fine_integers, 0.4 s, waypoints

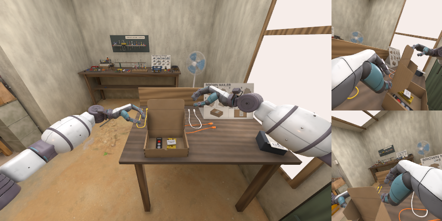R 828 -170 1110, 17 84 -52, 96 -2 29, 37, tips 21 29 153, 30 86 154, 6 87 154. L 840 160 976, -25 -83 -50, -82 45 -35, 24, tips 21 -36 153, 29 -80 155, 6 -80 155. Base. Head 0 31. Camera 226 0 1413, 85 0 -52, 0 -100 0
82831,-16954,110984,-15592,-18047,-11732,3674,2129,2939,15285,3019,8625,15421,550,8681,15431,83962,16004,97634,9518,-20525,9772,2397,2140,-3570,15326,2943,-7967,15458,627,-8049,15498,0,0,0,-1,5495

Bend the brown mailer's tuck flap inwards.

82994,-14850,113217,-16575,-20359,-13473,3693,2115,2957,15284,3022,8628,15419,623,8734,15356,84927,15640,96700,7418,-23599,8833,2405,2154,-3554,15365,2940,-7987,15463,629,-8068,15506,17,-4,0,0,5495
